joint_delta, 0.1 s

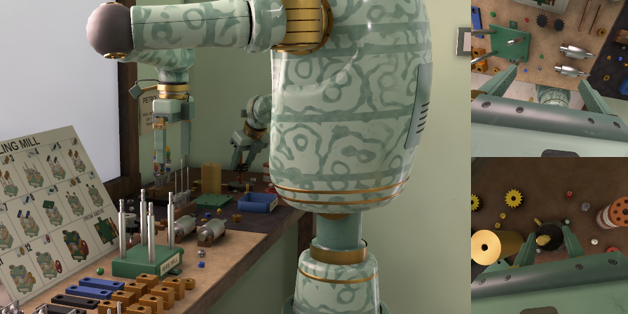R joints 13 69 -39 104 48 -67 -87, 420 -479 79, 42 -27 -87, -53 -85 0, 45. L joints 91 35 -102 124 109 -96 120, 346 118 220, 1 1 -100, 2 -100 -1, 110. Torso joints 412. Base. Camera -320 1424 491, 36 -91 -19, -93 -37 1

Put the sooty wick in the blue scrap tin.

R517558518564572454517495 B500500500
